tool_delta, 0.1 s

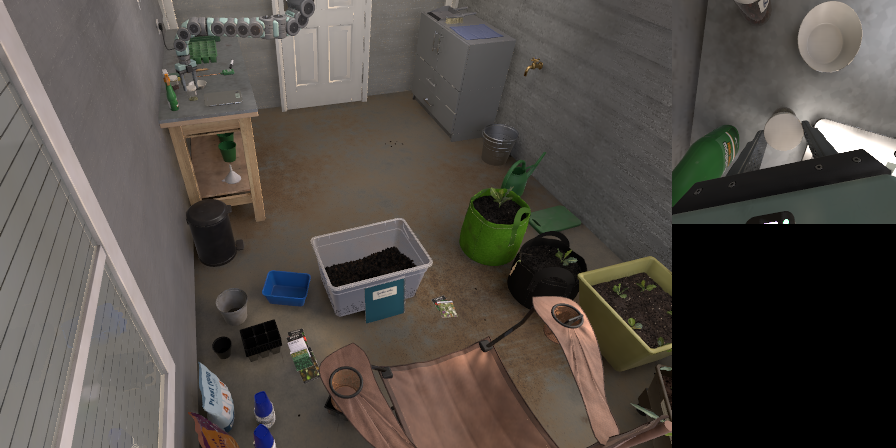R -853 1072 2412, -1 100 0, 71 1 70, 60. Base. Camera 2032, 0 66 75, 100 0 0

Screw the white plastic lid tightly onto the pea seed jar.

R499504508499499558490 B500500500
